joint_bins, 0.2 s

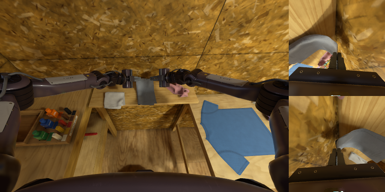R joints 80 36 -106 73 -8 14 -157, 692 -53 1114, 49 71 -51, -70 -3 -71, 3. L joints 84 33 -116 75 0 9 -147, 692 38 1110, 53 -68 -51, 71 3 70, 2. Torso joints 932. Base. Head 0 52. Camera 135 0 1636, 62 0 -79, 0 -100 0

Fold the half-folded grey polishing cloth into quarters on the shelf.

127 133 127 138 130 123 127 13 127 132 127 137 130 123 126 0 128 128 128 128 128 128
